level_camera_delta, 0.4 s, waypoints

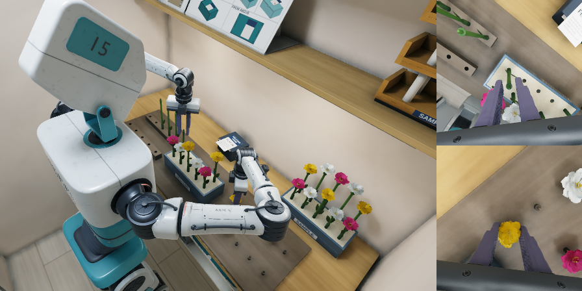R 156 902 644, 0 100 0, -7 0 -100, 38. L -85 742 873, 0 100 0, 100 0 -8, 24. Base. Camera 945, 6 68 73, 100 -9 0

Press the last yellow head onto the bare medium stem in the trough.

R500478501500500500491 L500479500500500500501 B500500500
